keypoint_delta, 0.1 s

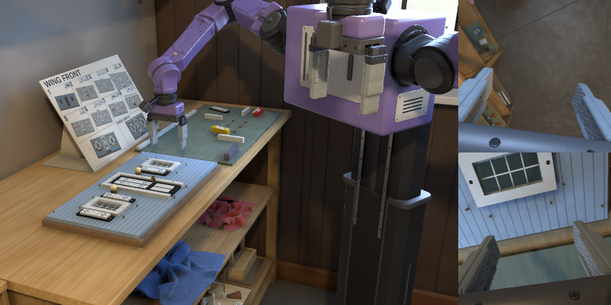R -186 525 1402, 0 100 0, -92 0 40, 88. L 169 204 732, 0 100 0, 55 0 -83, 94. Base. Camera 600, 0 37 93, 100 1 0

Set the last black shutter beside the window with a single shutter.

R517500566498500496502501504 L500500499 B500500500
